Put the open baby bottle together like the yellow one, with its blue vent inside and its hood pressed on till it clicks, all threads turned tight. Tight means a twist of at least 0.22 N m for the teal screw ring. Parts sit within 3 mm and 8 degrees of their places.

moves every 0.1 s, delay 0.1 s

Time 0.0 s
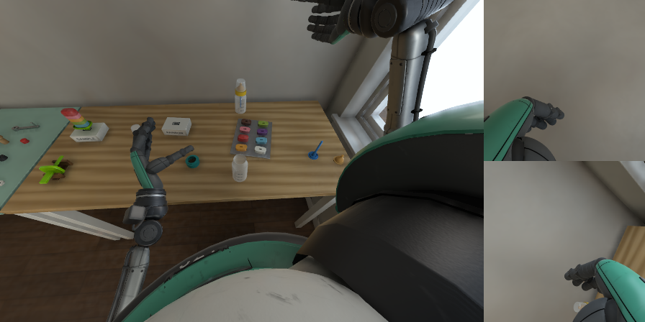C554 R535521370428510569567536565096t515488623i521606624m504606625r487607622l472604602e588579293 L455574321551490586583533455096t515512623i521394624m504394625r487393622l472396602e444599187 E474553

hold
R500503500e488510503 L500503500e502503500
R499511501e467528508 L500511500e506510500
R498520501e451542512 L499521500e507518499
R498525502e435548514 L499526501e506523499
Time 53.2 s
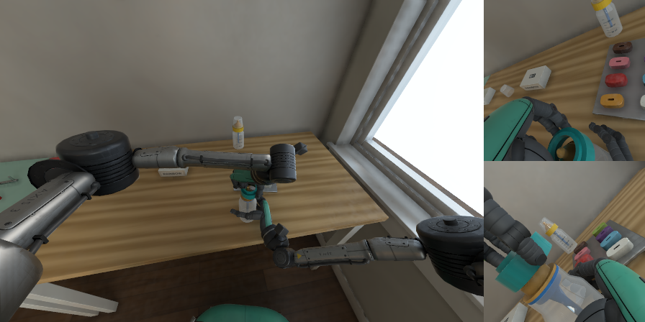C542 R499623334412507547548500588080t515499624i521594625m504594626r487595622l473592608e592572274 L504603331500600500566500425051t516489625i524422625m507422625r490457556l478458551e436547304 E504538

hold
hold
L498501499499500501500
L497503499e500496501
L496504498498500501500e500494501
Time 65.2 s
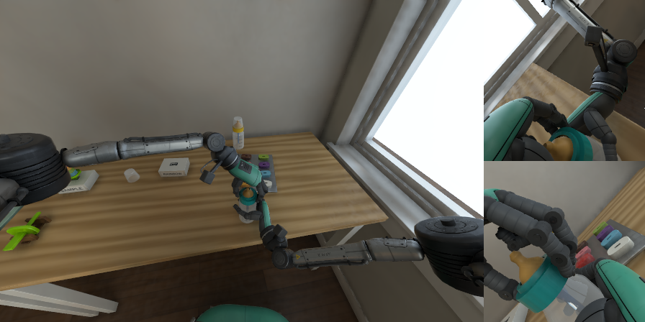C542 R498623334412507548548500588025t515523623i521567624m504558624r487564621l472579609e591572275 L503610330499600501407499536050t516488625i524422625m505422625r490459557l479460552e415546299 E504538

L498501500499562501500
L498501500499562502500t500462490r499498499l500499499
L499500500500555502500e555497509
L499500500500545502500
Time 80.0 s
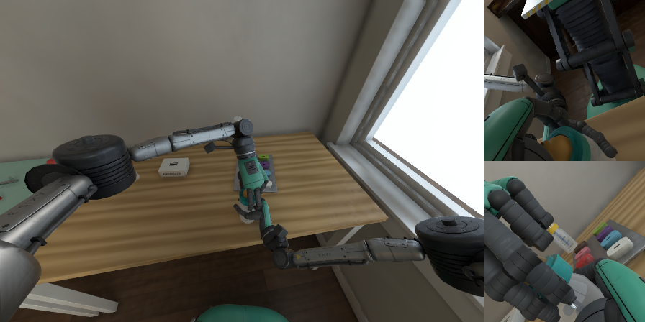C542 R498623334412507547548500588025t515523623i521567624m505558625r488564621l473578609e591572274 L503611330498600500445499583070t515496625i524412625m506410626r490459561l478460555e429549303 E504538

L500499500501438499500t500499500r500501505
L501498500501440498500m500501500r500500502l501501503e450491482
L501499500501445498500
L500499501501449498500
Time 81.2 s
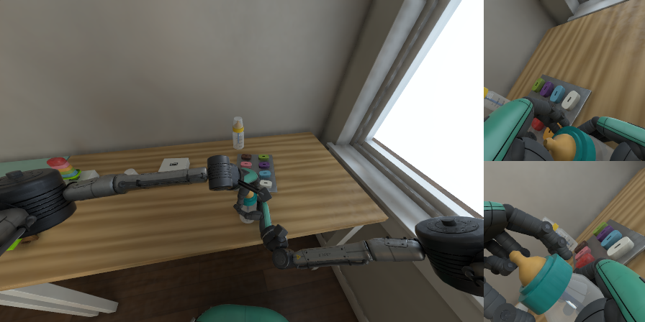C542 R499623334412507547548500588025t515523623i521567624m505558625r488564621l473578609e591572275 L502611331499600500466500406068t515495625i524412625m506411626r490460566l479461559e410561292 E504538

L499499500501459500500e533512511
L499500500500476501500
hold
L499500499500498501500
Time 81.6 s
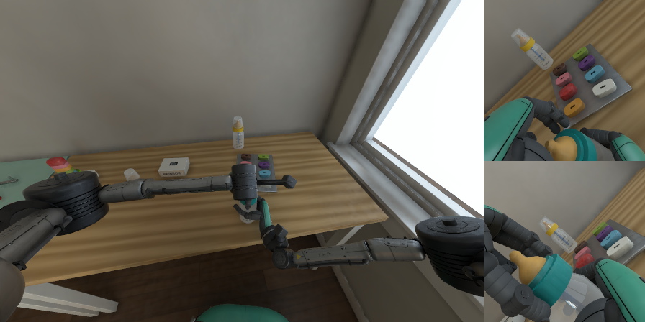C542 R498623334412507547548500588025t515523623i521567624m505558625r488564621l473578609e591572274 L502610331499600501504501400068t515495625i524412625m506411626r490460566l479461559e418564295 E504538

L500500499
hold
Lt500496500i500505500m500505500
L501500499499501500500
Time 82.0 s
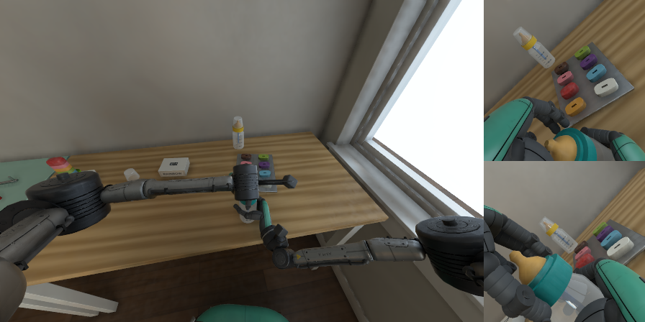C542 R498623334412507547548500588025t515523623i521567624m505558625r488564621l473578609e591572274 L502610331498600501504501400064t515494625i524414625m506414626r490460566l479461559e419564295 E504538

L502500498t500496500i500505500m500505500
Lt500496500i500505500m500505500
L502500499t500496500i500505500m500505500
L501500499499500500500t500501500i500505500m500505500
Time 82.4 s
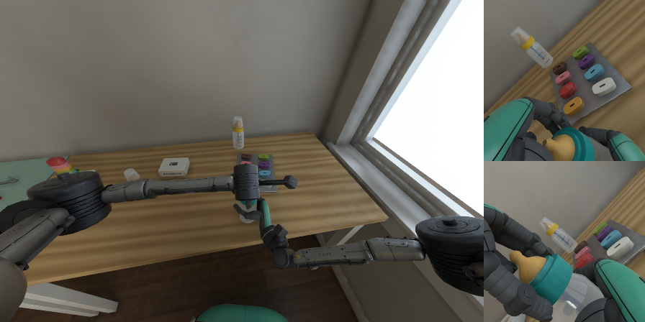C542 R498623334412507547547500588025t515523623i521567624m505558625r488564621l473578609e592572274 L503610330498600500504500400055t514491624i524420625m506420626r490460566l479461559e419564295 E504538

L500499500499501499500i500505500m500506500
L500499500499503499500t501501500i499500500m500506500
L500500499500504500500t501486499i499506499m500506498r500500499l500500499
L500500499500506500500t502471496i499512498m500511496r500500497l500500497
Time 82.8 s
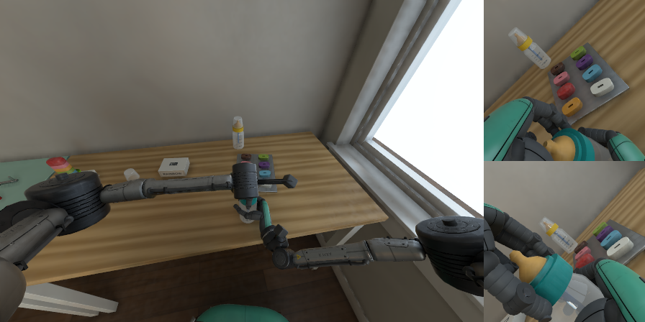C542 R499623334412507547548500588025t515523623i521567624m505558625r488564621l473578609e592572274 L503610330499600499500499400054t515491624i523422625m506423626r490460566l479461559e418564295 E504538

L500500499500510500500t503461491i499519496m500517494l501500497e492493499
L500499500500515500500r500500497
L500499499500518500500t502462491i498521496m499520494r500500497l501499498
L500500499500520500500l500500498
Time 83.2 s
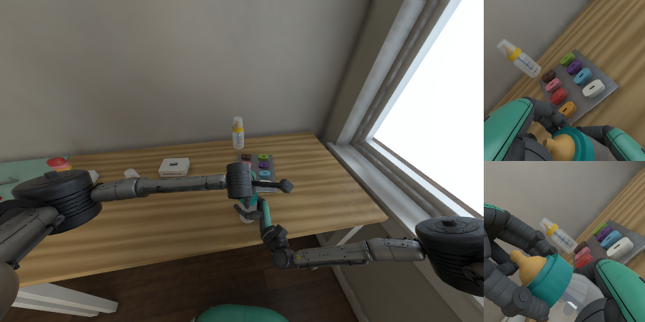C542 R499623334412507548548500588025t515523623i521567624m505558625r488564621l473578609e591572274 L503611330499600499483499402050t515488624i524422625m506423625r490460562l479461556e414561294 E504538

L500500499500521500500r500500497l500500498
Ri500489498m500492496l499499500 L500499500500521500500t503462490r500500497l500500498
L500499500500520500500
L500500499500520500500r500499498l500499498
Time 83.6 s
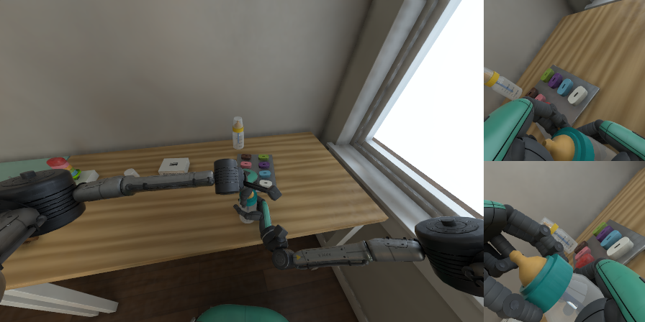C542 R498623334412507548548500588025t515523623i521568624m505558624r488564621l472578608e591572274 L503611330499600500456499410050t515488624i524422625m505424625r490460559l479460553e408559292 E504538

L500500499499520500500
L500500499499520500500e490490498
L500500499499520500500r500499499l500499499
Rt500526493l500498500 L500500499500520500500
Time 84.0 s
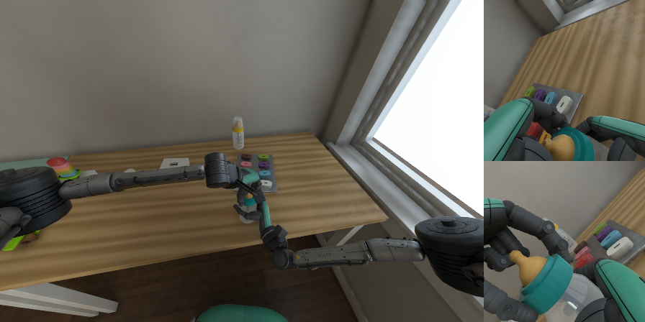C542 R498623334412507548548500588025t515523623i521568624m505558624r488564621l472578608e591572274 L503611330499600500433499426050t515488624i524422625m505423625r490459558l479459552e405556291 E504538

L500500499499520500500
L500500499499520500500t502462490r499499499l500499499
L499500499499520500500
L499500499500520500500
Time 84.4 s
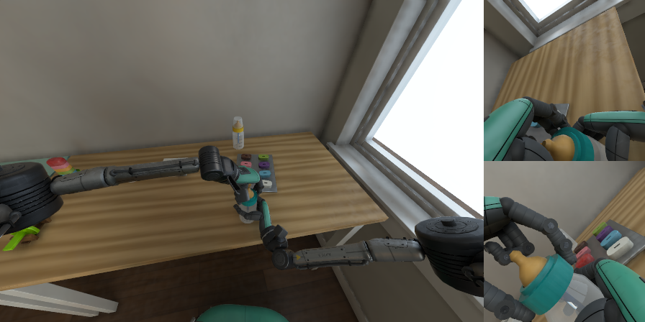C542 R498623334412507548548500588024t515523622i521568624m505558624r488564621l472578608e591572274 L503611330499600500413499450050t515488624i524422625m505423625r490458556l478458551e403553291 E504538

L499501499499520501500
L499501499499521501500
L499501499499521501500
L499500499500520501500
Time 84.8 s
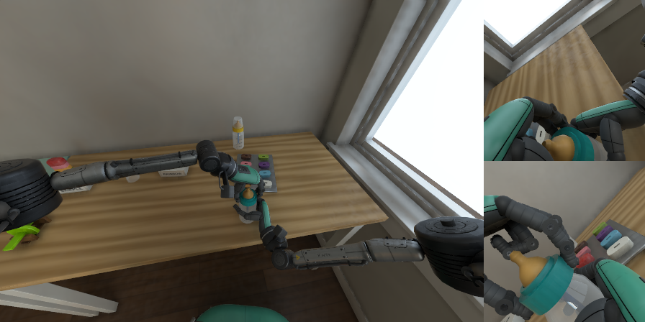C542 R498623334412507548548500588024t515523623i521567624m505558624r488564621l472578608e591573274 L503611330500600500404499473050t516488624i524422625m505423625r490458556l478458551e404552291 E504538

L499500498500520501500e507498505
L499500498499521501500
L499501498499521501500t499463490i498522495m501519494r500499499
L499501498499521501500
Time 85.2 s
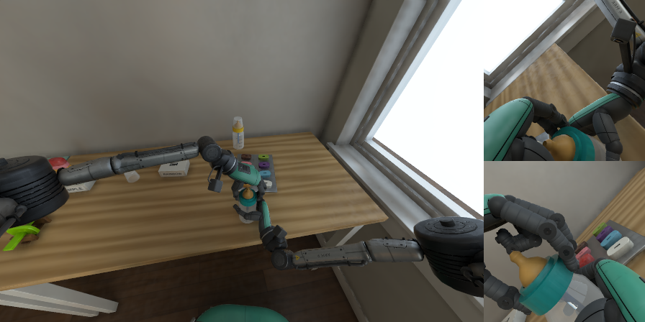C542 R498623334413507548549500587024t515523623i521567624m505558624r488564621l472578608e591573274 L503611330500600500400500499050t519488625i523422625m505424625r490458556l478458551e407553293 E504538

Rm500493498r500494498l501498500 L499501498499522501500t495463490
L499501498499522501500
L499501498499519501500
R500499500500500500500 L500499500500493500500t492462490
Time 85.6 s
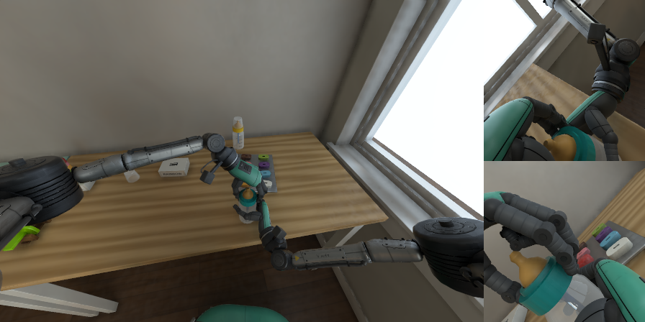C542 R498623334413507549549500587024t515523623i521567624m505558625r487564620l473578608e591573274 L503611330501600499403501525050t521488625i522421625m505425625r490457556l478458551e411554295 E504538

Lt490462490
hold
L499500499
hold
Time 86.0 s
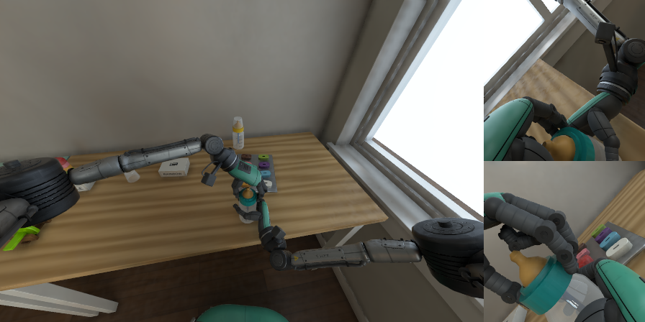C541 R498623334414507550550500587024t515524622i521567624m505558625r487564620l473577608e591573274 L503610330501600500401501512050t516489625i523422625m505424625r490457556l478458551e409554294 E504538

L500500500500504501500
R500500499 L500500500500509501500
L499500499500512501500t493462489i499521495m501518494
L499500499500514500500
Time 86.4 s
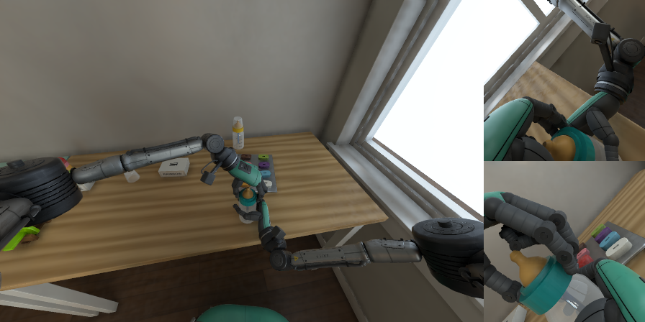C542 R498623334414507550551500586024t515523622i521567624m505558625r487564620l473577608e590574274 L503611330500600499402501522050t518488625i523422625m505425625r490457556l478458551e410555295 E504538

L500500500500513500500
L500500499500510501500t489462489
L500499499500507501500
R500500500500500500500 L500500500500500500500
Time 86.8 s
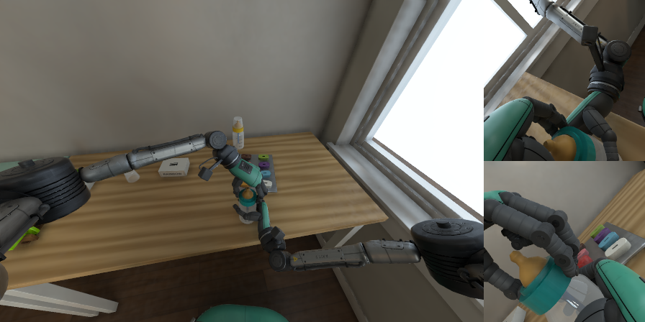C542 R498623334415507551552500586024t515524622i521567624m505557624r487563620l473577608e590574274 L503611330501600499405501531050t519488625i523422625m505425625r490457556l478458551e412555295 E504538

Lt487462489m501517495
hold
hold
hold
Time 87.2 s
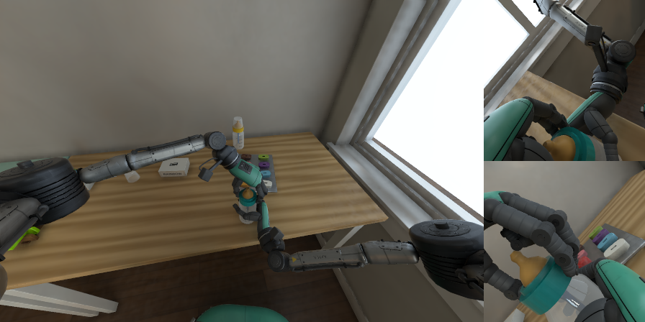C541 R498623334415507553553500585024t515524622i521567624m505557624r487563620l473577608e590574274 L503611330501600499404501528050t516489624i523422625m506424625r490457556l478458551e412555295 E504538

Rt500523495i500490498r501496499 Lt494465491i499519496m500516495
Rt500510498i500495499m500497499r500498500l500499500 L500500500500503500500t495484498i500508499m500508498
Rt500499500i500501500m500501500r500501500l500501500 Lt501500500i500499500m500501500
Lt501501500m500499500
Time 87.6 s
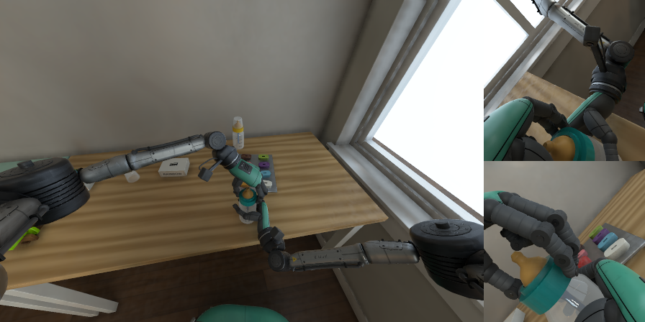C542 R498623334415507552552500585026t516522623i521568624m505558625r487563620l473577608e590574274 L503611330502600499404502529052t517490624i523422625m506424625r490457556l478458551e412556295 E504538

Rt500499500i500502500m500502500r500502500l500502500 L500499500t500501500i500498500m500498500
Rt500499500m500502500r500502500l500503500 L500497500500500501500t499501500i500498500m500498500
Rt500498500i500503500m500504500r500504500l500504500 L500488500501499500500t499503500i499496500m500496500
R500499500499500501500t499490501i500512501m500514500r500512501l501506500 L499477501501498500500t499506500i500491500m500490500r500502504l500502504
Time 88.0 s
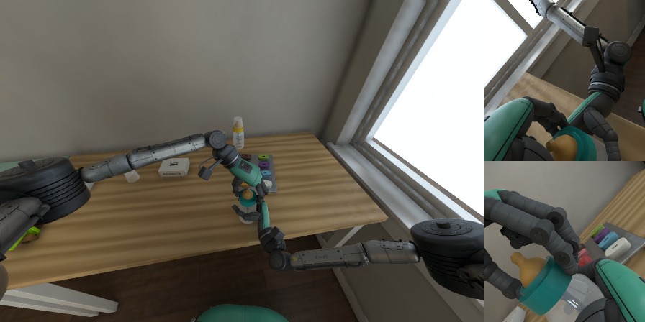C542 R498623334414507551551500586032t516519623i521571624m505561625r487566620l472581608e590574274 L503609330501600499404501529057t517492624i523419625m506421626r490457556l478458551e412555295 E504538

Rt499482501i500521501m500524500r500520501l500511500 L496463505502495499500t498509500i500486501m501486500r500501503l500501503
Rt500479501i500522501m500527501r500518502l500512499 L492455510503491499500i501490500r500502507l501502505
Rt500483501i500518500m500520501r500519501l500512497 L483457520504488498500t499503500i500496500r500501504l501501502e484480496
Rt500484499i500512500m499521500r500520500l500512494 L474467529504487498500l500500502e483483494
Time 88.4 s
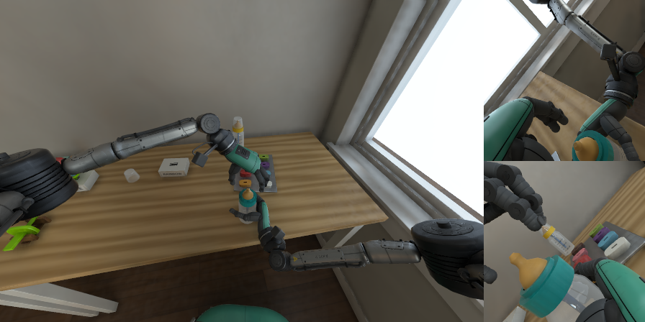C542 R498623334414507551551501586080t515497624i521595625m505589626r487588623l472595607e590574274 L500593335502600504402502519079t515501625i524406625m506407626r490460562l478460555e407549295 E504538

Ri500508500m499517500r500519499l500509496 L465480535504486498500r500500502l501501503e481489490
Ri500505499l499507496 L460491536504485499500r500500502e481495488
Ri500503499 L457498535505484499500r500500502l501501503e479496485
L455504531506484500500r500500502
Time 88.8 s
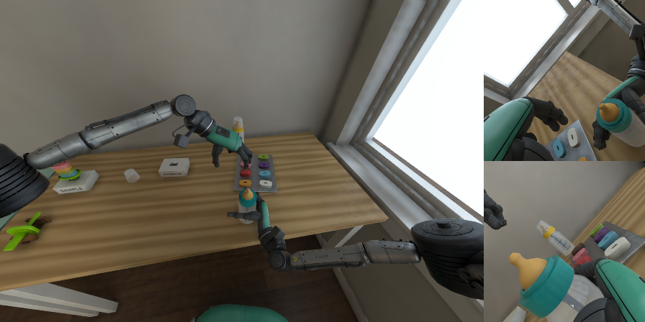C542 R498623334414507551551501586096t515488623i521604625m504606626r487607622l472604602e590574274 L485588349503599510400503498078t515500625i523407626m506407626r490460564l479461558e399545290 E504538

L453507528506484500500r500500502
Rl500499501 L452510525506484501500
L451512523506484501500
Rl501500500 L451512521507484502500
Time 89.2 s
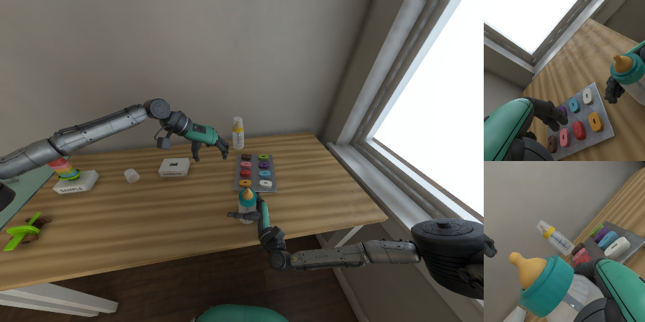C542 R498623334414507551551501586096t515487623i521605624m504606626r487607622l471604602e590574274 L466592360499598518403504477078t515500625i523407626m506407626r490460566l479461559e391546283 E504538

L450514518507484503500e482496480
L450514516508484504500
L450515514508484504500
L450516513508485505500
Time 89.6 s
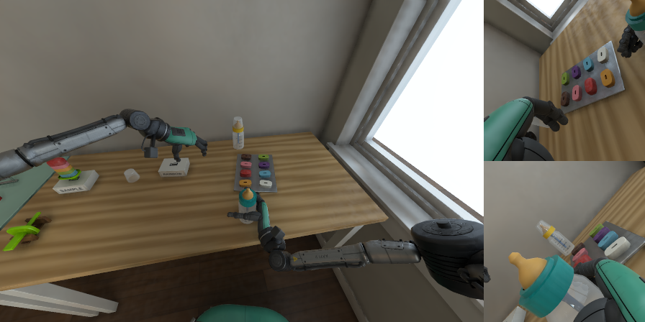C542 R498623334414507551551501586096t515487623i521605624m504606626r487607622l473603603e590574274 L445597367490596527410503456078t515500625i523407626m506407626r490460566l479461559e384545275 E504538

L449517511507486505500
L449517510507487506500
L449518509507487506500
L449518508508488507500
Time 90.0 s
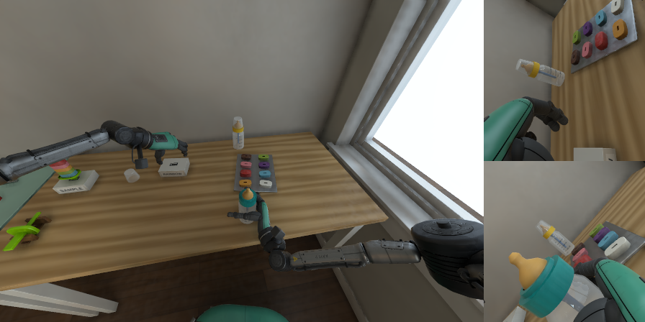C542 R498623334414507551551501586096t515487623i521605624m504606626r487607622l473603603e590574274 L424604371477592533420502440078t515500625i523407626m506407626r490460566l479461559e380545268 E504538

L449518506507489507500
L449519505507490507500
L448520505507491507500
L449521504507492507500
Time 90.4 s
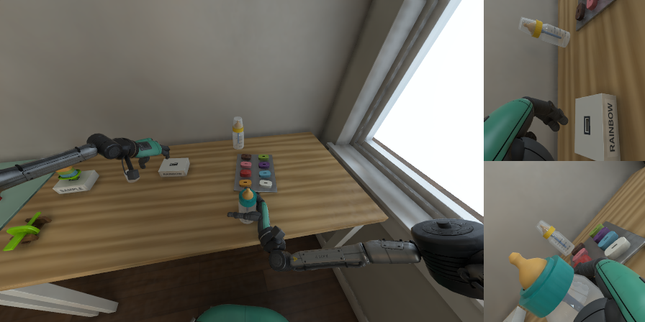C542 R498623334414507551551501586096t515487623i521605624m504606626r487607622l473603603e590574274 L403612374464585537429501429078t515500625i523407626m506407626r490460566l479461559e378546264 E504538

L451521504506493507500e499502497
L455522504505494507500
L463520505504496505500
L473520504503497504500
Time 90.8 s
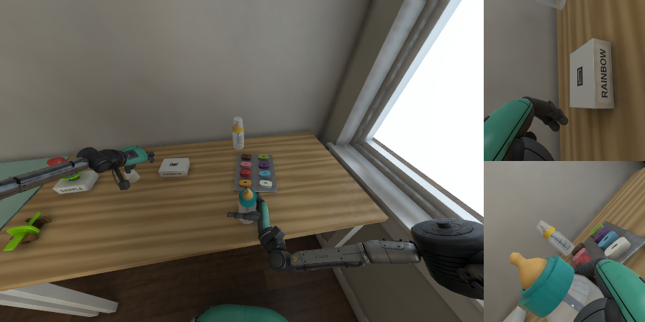C541 R498623334414507551551501586096t515487623i521605624m504606626r487607622l473603603e590574274 L383621376453579540436500423078t515500625i523407626m506407626r490460566l479461559e378548263 E504538

L486511504
hold
hold
L500499500
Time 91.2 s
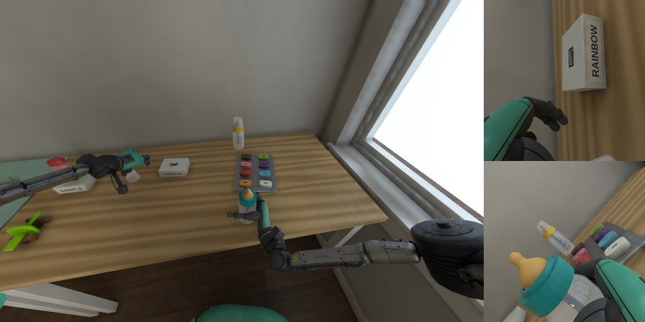C542 R498623334414507551551501586096t515487623i521605624m504606626r487607622l473603603e590574274 L381623376451577540436500423078t515500625i523407626m506407626r490460566l479461559e379549264 E504538

hold
hold
hold
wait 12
L492503495t500496500i500504500m500505500
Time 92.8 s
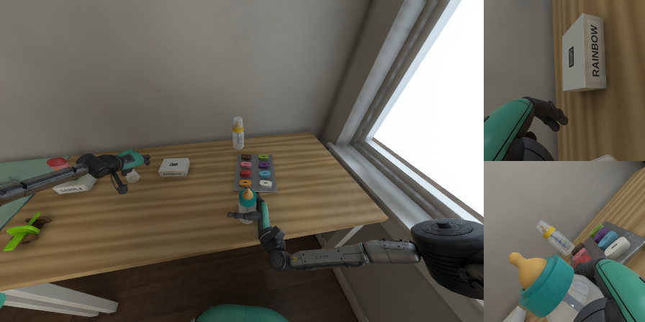C541 R498623334414507551551501586096t515487623i521605624m504606626r487607622l473603603e590574274 L381623377451577540436500423078t515500625i523407626m506407626r490460566l479461559e379549264 E504538

L483508491500499500500
L477518496t500496500i500504500m500505500
L479525505499499500500t500496500i500504500
L484525510t500491500i500504500m500504499r500500499
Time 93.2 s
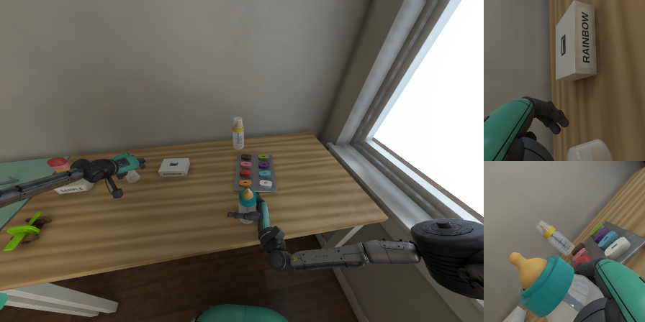C541 R498623334414507551551501586096t515487623i521605624m504606626r487607622l473603603e590574274 L373629376451578539437500422068t515496625i523411626m506412626r490460566l479461559e380550266 E504538

L487518510t500499500i500501500m500501500r499500500
L492510506t500494500i500503500m500503500r500500499
Lt500502500i501500500m500499500r500500501
Lm500499500
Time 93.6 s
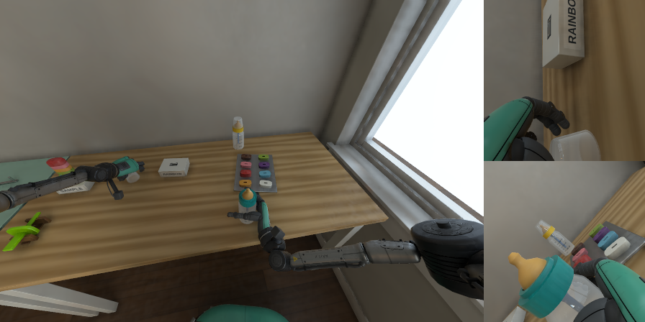C542 R498623334414507551551501586096t515487623i521605624m504606626r487607622l473603603e590574274 L370634378451578539437500422060t515490625i523415626m506415625r490460566l479461559e383552270 E504538

Li500499500
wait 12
Lt500497500i500503500m500503500
Lt500496500i500504500m500505500
Lt500496500i500504500m500505500
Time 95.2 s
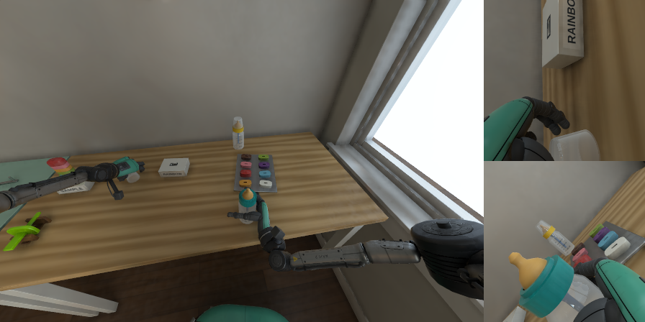C541 R498623334414507551551501586096t515487623i521605624m504606626r487607622l473603603e590574274 L370634378451578539437500422061t515492625i523415626m506415625r490460566l479461559e383552270 E504538

Lt500496500i500505500m500505500
Lt500496500i500505500m500505500
Lt500496500i500505500m500505500
Lt500496500i500505500m500505500
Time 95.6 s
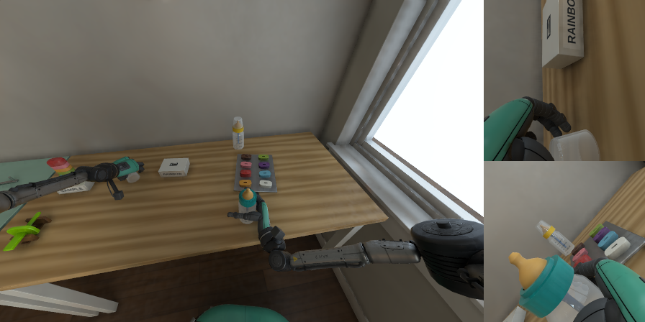C541 R498623334414507551551501586096t515487623i521605624m504606626r487607622l473603603e590574274 L370634378451578539437500422050t516487625i523421626m506421625r490460566l479461559e383552270 E504538

Lt499496500i500505500m500505500
Lt499496500i500505500m500505500
Lt500501500i500501500m500505500
Lm500505500
